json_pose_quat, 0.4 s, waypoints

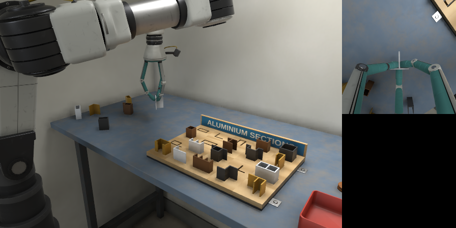R 540 34 903, 1 1 -100, -95 -33 -1, 2, tips 0 -6 199, 6 4 199, -8 5 199. Base. Camera -139 -729 1217, 66 67 -35, 71 -71 -2
{"arm": {"position": [0.540, 0.034, 0.903], "rotation": [0.005, -0.814, 0.581, -0.001], "gripper": 0.002, "thumb": [0.000, -0.006, 0.199], "index": [0.006, 0.004, 0.199], "middle": [-0.008, 0.005, 0.199]}, "base": [0.000, 0.000, 0.000]}

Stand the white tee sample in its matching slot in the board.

{"arm": {"position": [0.501, -0.123, 0.902], "rotation": [0.000, -0.884, 0.467, -0.002], "gripper": 0.000, "thumb": [0.000, 0.002, 0.196], "index": [-0.005, -0.003, 0.195], "middle": [0.002, -0.002, 0.195]}}
